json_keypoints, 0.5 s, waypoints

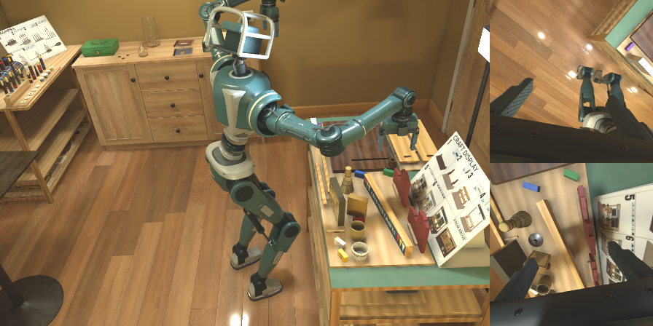R 403 -527 1072, -1 0 -100, 90 -43 -1, 105. L 332 334 1274, 0 0 -100, 0 -100 0, 110. Base. Camera -564 -1525 2014, 28 75 -59, 91 -41 -9
{"right": {"points": [403.9, -527.3, 1192.2, 346.5, -500.4, 1072.8, 459.1, -554.1, 1071.7]}, "left": {"points": [332.0, 333.8, 1393.7, 332.2, 268.8, 1273.6, 332.1, 398.8, 1273.7]}, "base": [0.0, 0.0, 0.000]}

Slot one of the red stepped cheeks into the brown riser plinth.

{"right": {"points": [445.5, -546.3, 1175.2, 417.6, -532.0, 1055.2, 473.7, -559.1, 1055.1]}, "left": {"points": [332.3, 334.1, 1393.4, 332.4, 269.1, 1273.4, 332.3, 399.1, 1273.4]}, "base": [-0.1, 0.0, 0.000]}
